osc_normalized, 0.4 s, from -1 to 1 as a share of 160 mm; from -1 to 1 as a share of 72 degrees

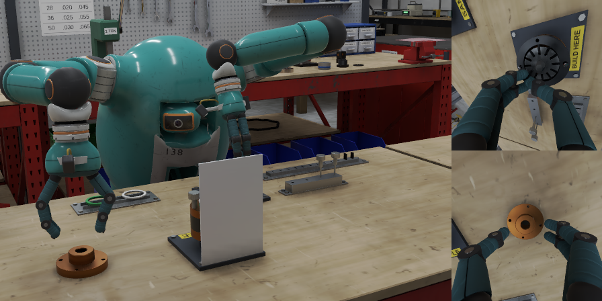R 650 -428 937, 14 -5 -99, -26 -96 1, 58, tips 0 -38 145, 12 37 146, -12 37 146. L 463 -10 958, 32 2 -95, -92 25 -31, 0, tips 0 5 144, 12 -6 146, -12 -2 145. Base. Camera 1627 -632 1320, -86 43 -26, 45 89 -2

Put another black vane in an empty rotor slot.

[0.000, 0.000, 0.000, 0.000, 0.000, 0.000, 0.08, 0.000, 0.000, 0.000, 0.000, 0.000, 0.000, 0.000, 0.000, 0.000, 0.000, 0.001, -0.028, 0.000, 0.000, 0.000, 1.00, 0.000, 0.000, 0.000, 0.000, 0.000, 0.000, 0.000, 0.000, 0.000, 0.000, 0.000, 0.000]
